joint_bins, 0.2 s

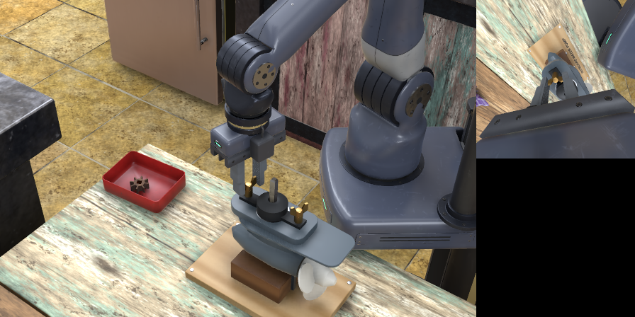R joints -37 13 104 1 63 -89, 325 207 1019, -2 0 -100, -81 -58 1, 28. Torso joints 506. Camera 351 1047 1790, -1 -76 -65, -100 1 0

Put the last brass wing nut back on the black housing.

128 128 128 128 127 200 3 128
